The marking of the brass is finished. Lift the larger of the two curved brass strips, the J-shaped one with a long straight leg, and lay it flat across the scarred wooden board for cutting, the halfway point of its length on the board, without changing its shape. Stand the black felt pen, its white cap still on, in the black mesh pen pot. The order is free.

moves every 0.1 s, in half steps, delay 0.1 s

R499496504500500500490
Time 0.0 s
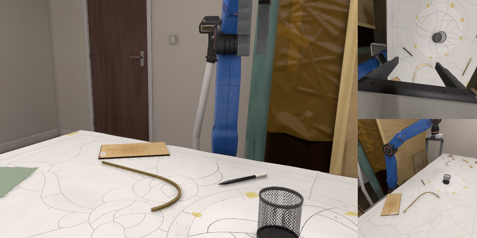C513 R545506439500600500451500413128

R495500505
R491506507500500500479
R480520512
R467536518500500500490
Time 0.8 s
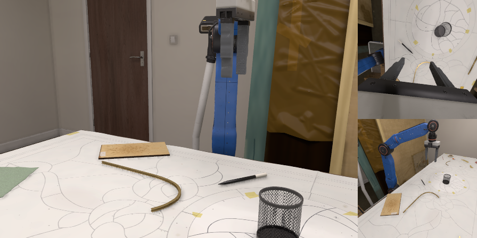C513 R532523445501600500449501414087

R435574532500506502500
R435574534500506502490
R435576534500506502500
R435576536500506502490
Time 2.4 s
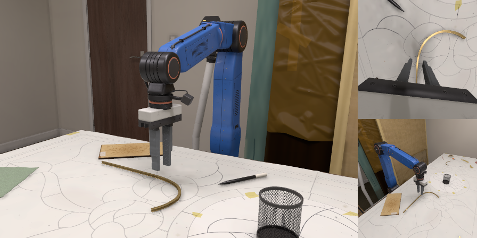C513 R490588466500600500438500422036

R496508503
hold
R500498502
hold
hold
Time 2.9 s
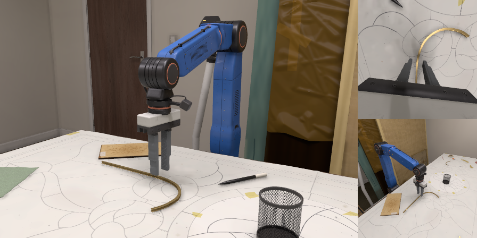C513 R489590467500600500438500422036

hold
hold
R499494504
R499492504
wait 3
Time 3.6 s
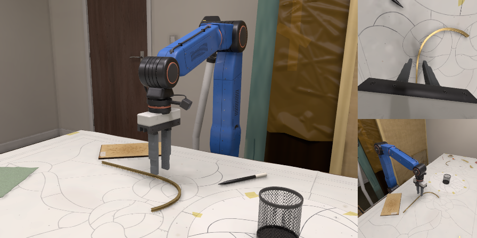C513 R489590467500600500438500422036

R500500502
R499504504
R499506504
R500506502
R500508502
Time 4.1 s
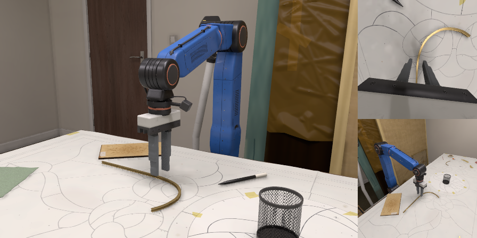C513 R489591467500600500438500422036

R500508502
R500506502
R500506502
R500506502
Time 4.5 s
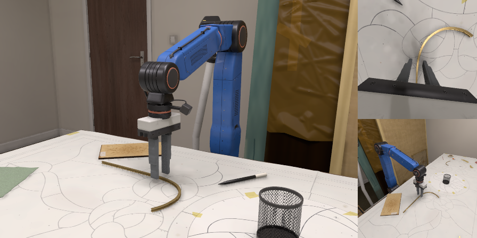C513 R489593467500600500438500422036

R500508502
R500508502
R499508504
R499508504
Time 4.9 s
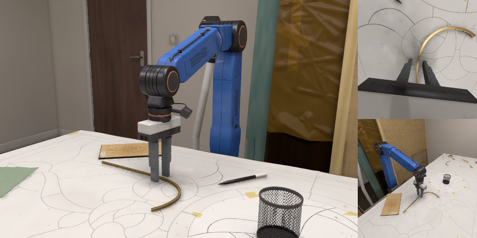C513 R489596467500600500438500422036

R500496502
hold
hold
hold
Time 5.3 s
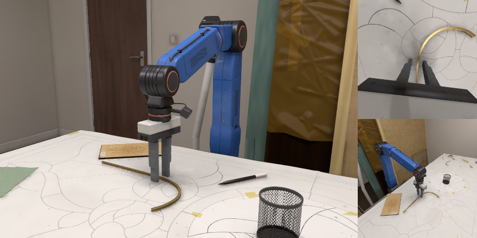C513 R489596467500600500438500422036

hold
hold
R500496502500500500464
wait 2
R499494504
hold
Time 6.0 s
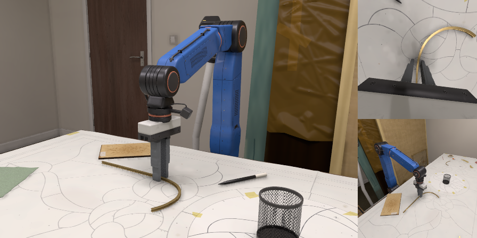C513 R489595467500600500438500422006

hold
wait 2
R497488504
R497476508
R494456517500504500500
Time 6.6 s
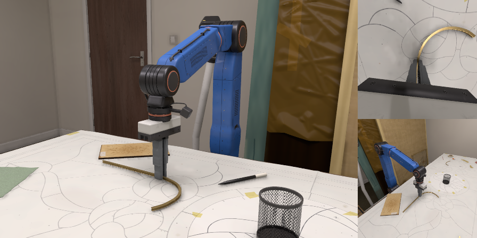C513 R489595467500600500438500422006

R492440527500510500500
R489438537500522500500
R486448545500532500500
R486460545500536500500
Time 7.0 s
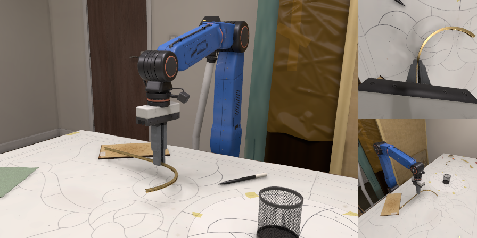C513 R487583473500600500429500430006

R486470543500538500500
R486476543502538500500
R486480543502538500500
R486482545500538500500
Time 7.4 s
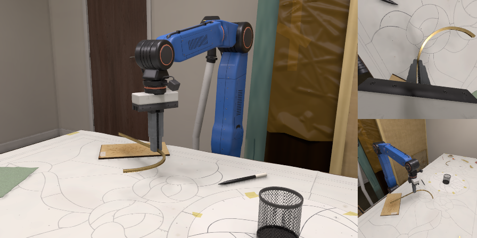C513 R485578481500600500414500449006

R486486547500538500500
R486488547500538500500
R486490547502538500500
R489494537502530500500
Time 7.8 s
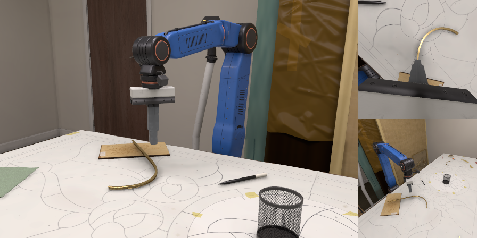C513 R482575492500600499402500479000

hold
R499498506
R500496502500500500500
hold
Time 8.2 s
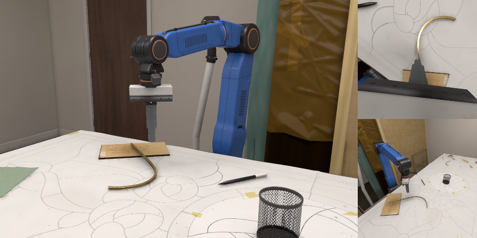C513 R481575495500600500401500488000

R500498502500500500510
R500502498500498500500
R501506492500496500519
R502516486500492500500
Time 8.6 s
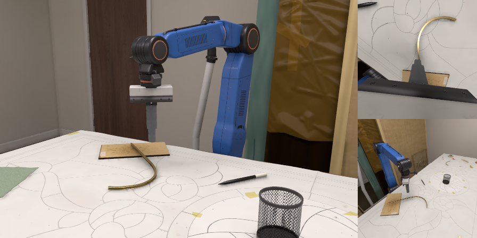C513 R481576494500600500401500487018

R502524482500486500511
R505532480500480500500
R504536482498478500507
R502536486498480500500
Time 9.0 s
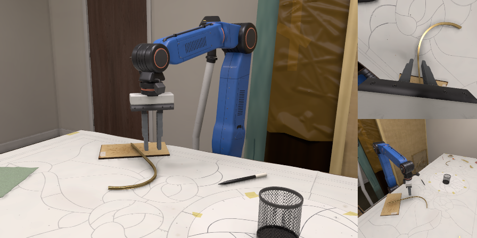C513 R482583489500600500403500474036

R501532490498484500500
R501524494
R500516498500496500500
R500506500
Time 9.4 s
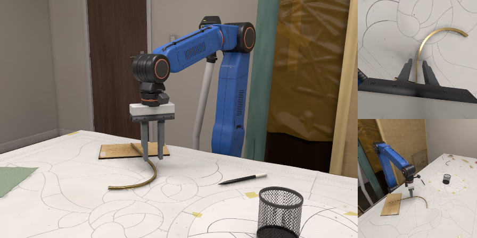C513 R482589488500600500406500467036

hold
hold
R500498502
R498502502
R498506502
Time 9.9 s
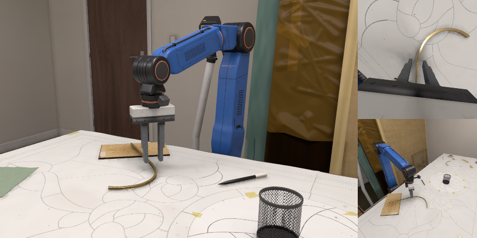C513 R482590488500600500406500467036

R498508502
R498508502
R500508502
R500508502500498500500
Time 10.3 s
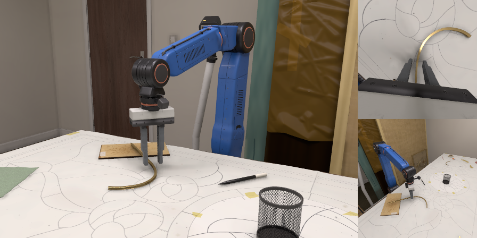C513 R482592487500600500406500467036

R499508504
R500508502
R500508502
R500508502
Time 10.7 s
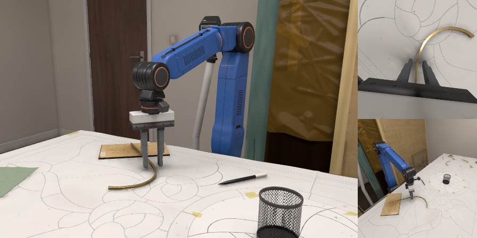C513 R482595488500600501406501466036

R498508502
R500496502
hold
hold
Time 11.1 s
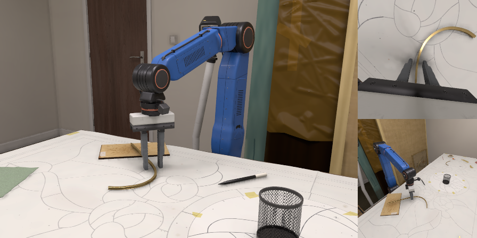C513 R482595488500600500406500466036

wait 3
R498498502500500500464
R498496502
hold
R500496502
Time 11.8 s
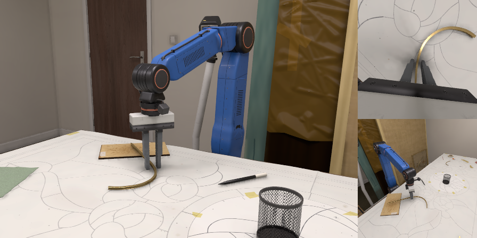C513 R482595488500600501406500466006

hold
hold
R499486504
R497474508498502500500
R496462514498510500500
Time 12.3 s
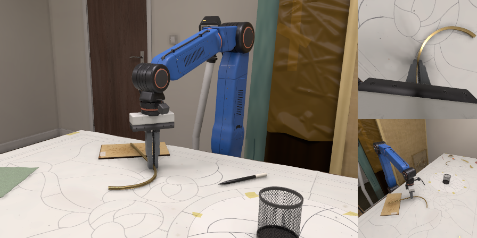C513 R482594488500600500406500466006

R493456519500518500500
R493460521502528500500
R493468521500536500500
R493474521500538500500
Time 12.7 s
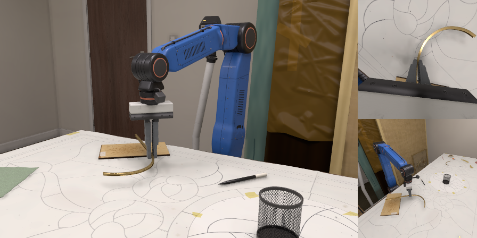C513 R481586491500600500402500482006

R493478523500538500500
R491480523502538500500
R491482523500538500500
R491484525500538500500
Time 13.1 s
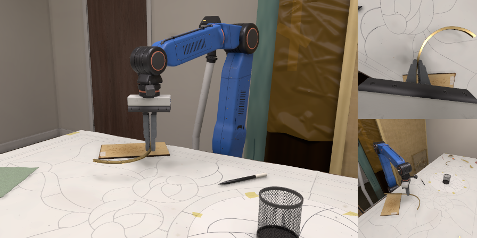C513 R479582496500600500401500510006

R492486527500538500500
R492488527502538500500
R490490529502538500500
R490492529500538500500
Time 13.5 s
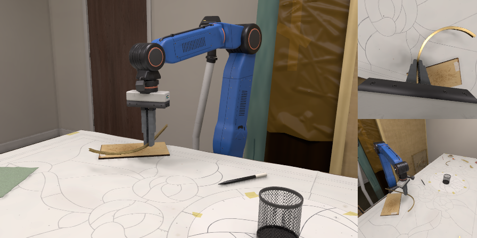C513 R478580500500600500406500534006

R490494529500538500500
R490494529500538502500
R490496529502540502500
R492496529500540500500
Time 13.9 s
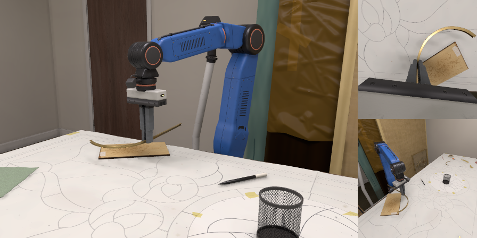C513 R476580507500600500422500562006

R492498527500538500500
R490500529500538500500
R490502529502538500500
R490502529502538500500
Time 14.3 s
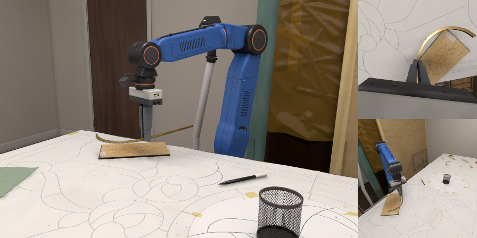C513 R474580512500600500443500582006

R492504527500538500500
R490510529500536500500
R490516529500530500500
R490526529500522500500
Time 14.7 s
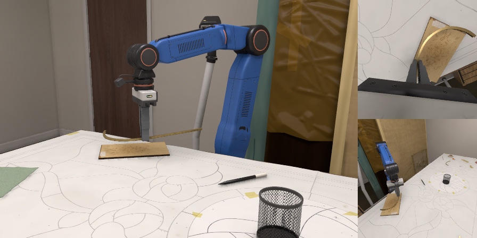C513 R473582517500600500465500594006

R493532525500514502500
R494528517
R497518510502502500500
R499508506
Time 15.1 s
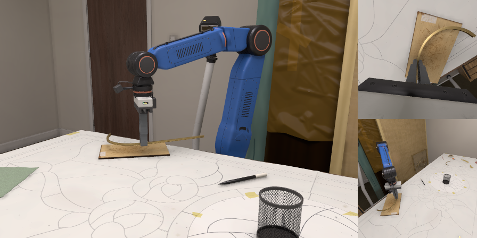C513 R471589522500600500476500597006

hold
hold
hold
R496498501498502500500
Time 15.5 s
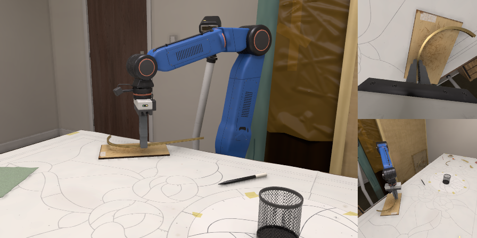C513 R471590522500600501476499597006

R492498501498508500500
R490500501500512500500
R490500501500512500500
R490500503500512500500
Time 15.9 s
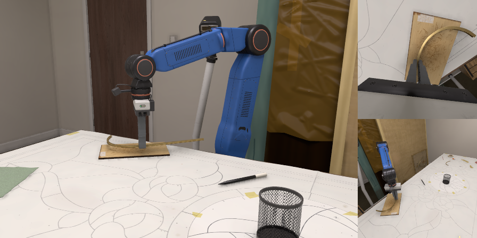C513 R470590522500600500482500598006

R488500502500512500500
R488500500500512500500
R490500501500512500500
R492502501500510500500
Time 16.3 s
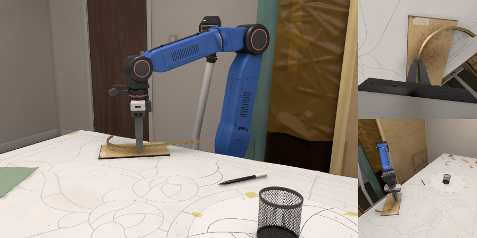C513 R467591522500600500491500600006

R492504503500508500500
R494504503500506500500
R496506501
R498508502
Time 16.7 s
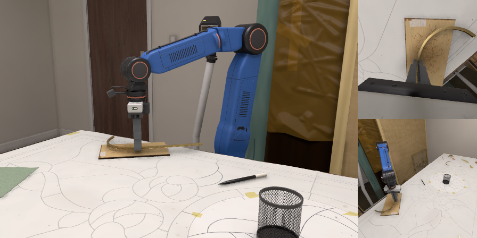C513 R466592522500600500496500600006

R500508502
R500506502
R500508502500502500500
R500508502
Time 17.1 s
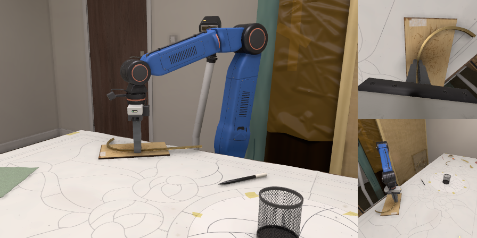C513 R466594522500600500497500600006

R500496502500500500500
hold
hold
R500498502
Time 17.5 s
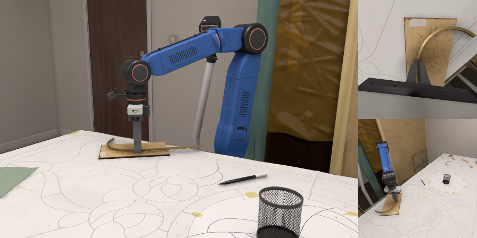C513 R466594522500600500497500600006

hold
hold
R500498502500500500522
hold
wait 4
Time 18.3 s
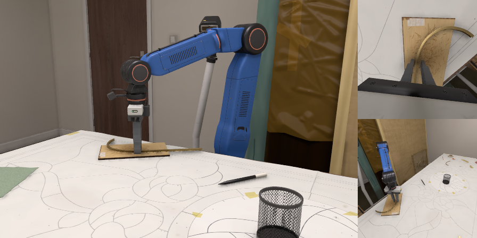C513 R466594522500600500497500600028

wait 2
R502490500
R506478499
R515460492
R524446485
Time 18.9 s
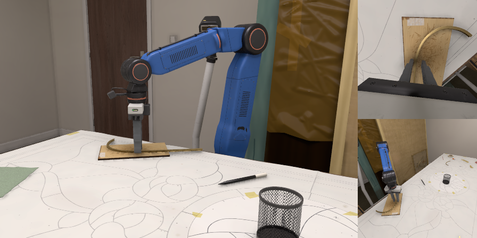C513 R467592522500600500497500600028

R536434472498498502500
R548430460497496506508
R555436447496494512500
R561450437496492516500
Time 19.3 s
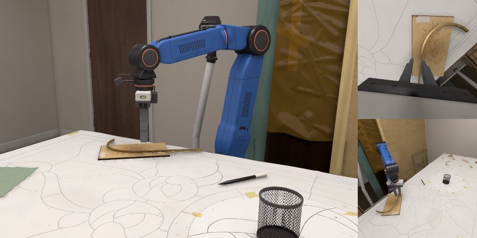C513 R475578514496600500495500600028

R560466431494490517500
R558478431491488519500
R557490433491488519500
R557494433493488519500
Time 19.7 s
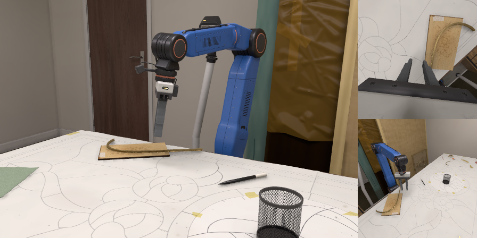C513 R488572500482598496487502599036

R559498437494488517500
R562498442494490517500
R565498448492490517500
R569498455494488517500
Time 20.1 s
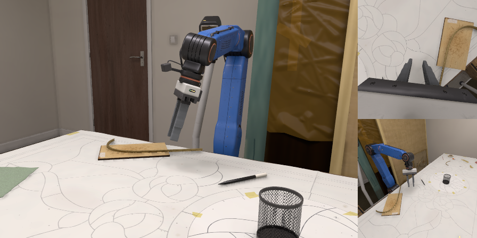C513 R499572488470595492481502598036

R570498461494488515500
R571500465494490515500
R574500473494490515500
R576498478494488515500
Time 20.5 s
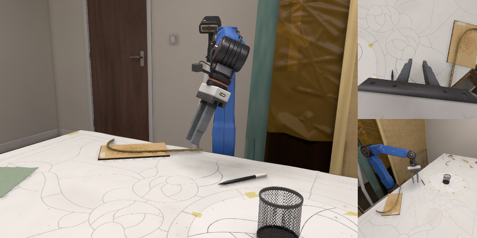C513 R513572479458590486473503596036

R577498482496488516500
R579502484496490518500
R583506485496490518500
R587516483496490514500
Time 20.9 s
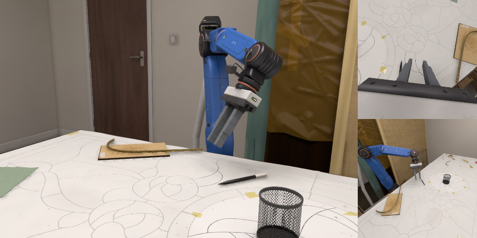C513 R530572474448583480466502594036

R587530479496492512500
R574544475497494508500
R556554475499496504500
R533552478
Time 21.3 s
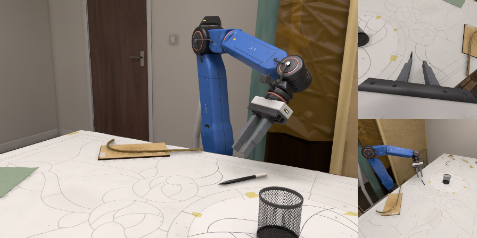C513 R547578470441577474460500592036

R518544484
R507530491
R505516495
hold
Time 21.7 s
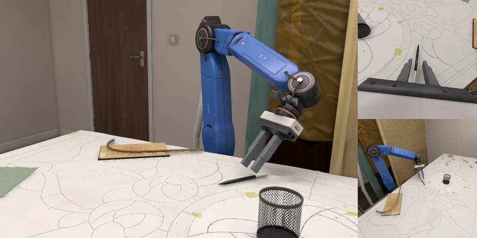C513 R552588466441576474460500592036

R500498502
hold
hold
R500498502
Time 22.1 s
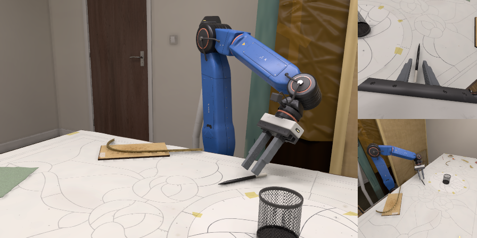C513 R553589465441577474460500591036

R500502502
R501504504
R501506504
R501506504
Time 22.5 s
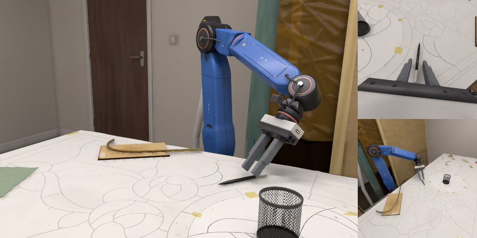C513 R553590466441577474460500591036

R500508502
R500508502
R500506502
R499506504
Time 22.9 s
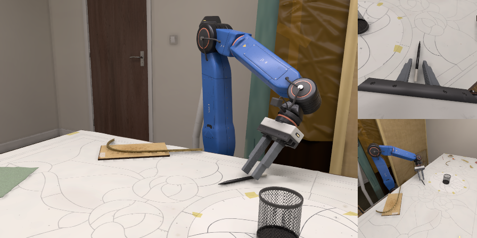C513 R553592466441577474460500591036

R500506502
R500506502
R500506502
R500496502
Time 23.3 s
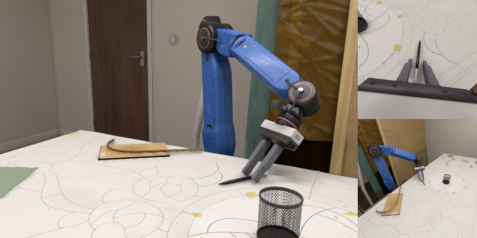C513 R553594466441576474460500591036

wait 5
R500496502500500500464
hold
hold
hold
hold
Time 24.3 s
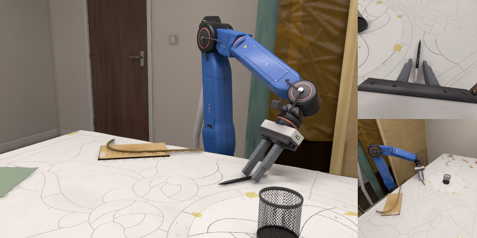C513 R553594466441577474460500591035

hold
hold
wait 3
R498484500
R499472496
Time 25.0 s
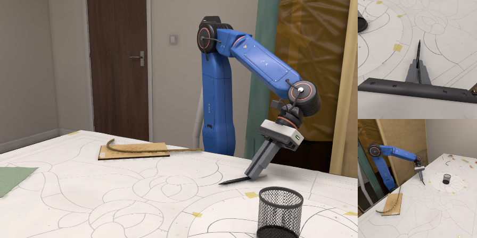C513 R553594466441577474460500591008

R498452488
R499434480500502498500
R498420467500508488500
R500416458499512480500
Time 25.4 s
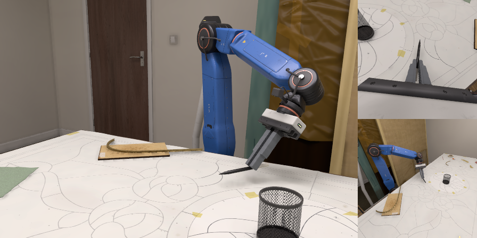C513 R553583462443578475461500592008

R500426456500514472500
R502440458500516468500
R503452460499518466500
R505456458499518466500
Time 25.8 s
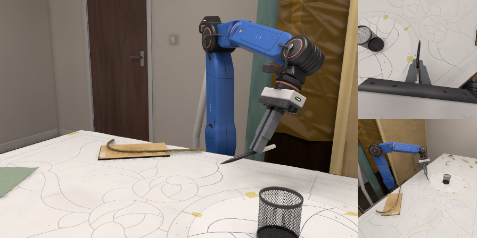C513 R553568451461590482474509596008

R504456456499518466500
R504458454500518466500
R504460454500518466500
R504462452499518466500
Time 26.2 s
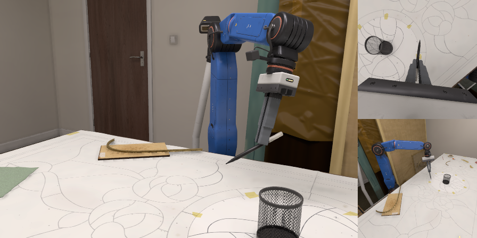C513 R554560441483598486490513599008

R505462450499518466500
R505464448499518466500
R505464448500518466500
R503466448501518464500
